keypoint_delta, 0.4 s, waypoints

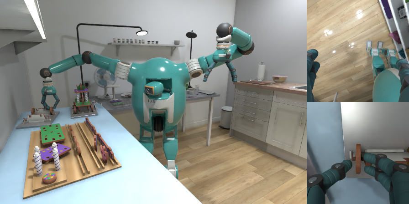R -715 346 1216, 1 100 0, -95 1 -31, 19, tips 0 -18 146, 12 18 146, -12 18 147. L 341 115 924, 0 100 0, -100 0 3, 126, tips 0 75 145, 12 -74 147, -12 -74 147. Base. Camera 414, 0 25 97, 100 0 0

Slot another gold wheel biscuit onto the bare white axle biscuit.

R509473487507500502498501499t500500500i500500500m500500500 L499500500 B500500500
